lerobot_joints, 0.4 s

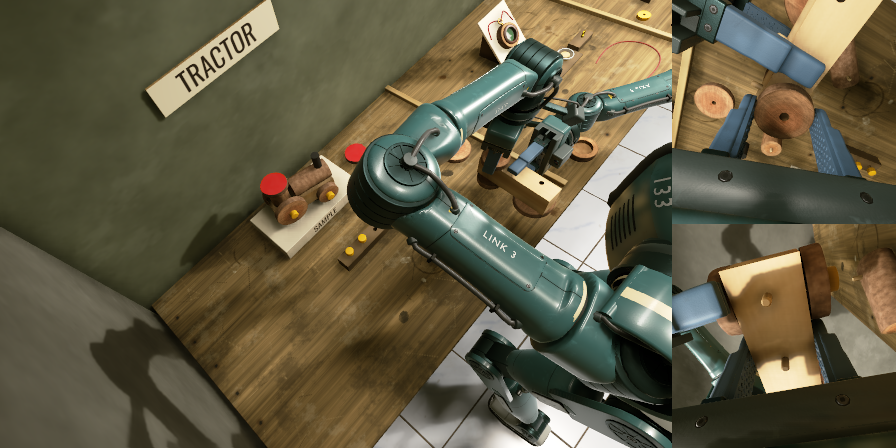R joints 27 54 -57 125 -40 28 1, 317 -11 140, 3 100 -1, -1 -1 -100, 47. L joints 114 14 -101 110 -74 79 -72, 359 -5 177, 8 1 -100, -27 96 -1, 50. Torso joints 347. Base. Camera 140 469 827, 45 -24 -86, -68 -72 -16
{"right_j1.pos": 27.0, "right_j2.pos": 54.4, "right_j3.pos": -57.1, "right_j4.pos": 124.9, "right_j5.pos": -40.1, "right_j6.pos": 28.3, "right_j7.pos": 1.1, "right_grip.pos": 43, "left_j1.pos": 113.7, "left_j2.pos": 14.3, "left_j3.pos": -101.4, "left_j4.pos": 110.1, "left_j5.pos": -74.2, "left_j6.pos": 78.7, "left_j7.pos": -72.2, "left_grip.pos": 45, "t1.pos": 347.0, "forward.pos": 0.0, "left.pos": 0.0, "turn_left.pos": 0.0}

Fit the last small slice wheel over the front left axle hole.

{"right_j1.pos": 27.0, "right_j2.pos": 54.4, "right_j3.pos": -57.0, "right_j4.pos": 124.9, "right_j5.pos": -40.0, "right_j6.pos": 28.4, "right_j7.pos": 1.1, "right_grip.pos": 34, "left_j1.pos": 113.8, "left_j2.pos": 14.3, "left_j3.pos": -101.3, "left_j4.pos": 110.0, "left_j5.pos": -74.1, "left_j6.pos": 78.8, "left_j7.pos": -72.3, "left_grip.pos": 59, "t1.pos": 347.1, "forward.pos": -0.2, "left.pos": 0.0, "turn_left.pos": 0.0}
